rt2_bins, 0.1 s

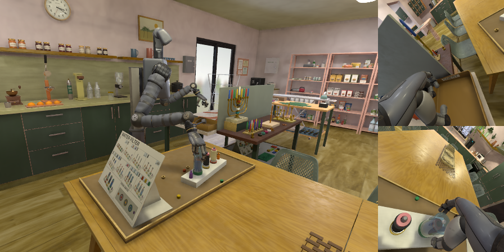R 268 -549 907, -1 0 -100, 40 -92 0, 64, tips 12 7 124, 24 86 125, 7 87 126, -9 40 62, -21 39 56. L 460 320 1018, 0 0 -100, -86 51 0, 28, tips 16 -17 107, 16 -77 108, 6 -44 74, -10 -41 66, -21 -39 59. Base. Camera 56 -1550 1361, 14 95 -27, 99 -14 3

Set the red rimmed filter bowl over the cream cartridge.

0 129 128 128 129 126 141 86 128 128 128 128 128 128 128 128 128 128 128 129 128 128 128 128 128 128 128 128 128 180 128 128 128 128 128 128 128 128 128 128 128 128 128 128 128 128 128 128
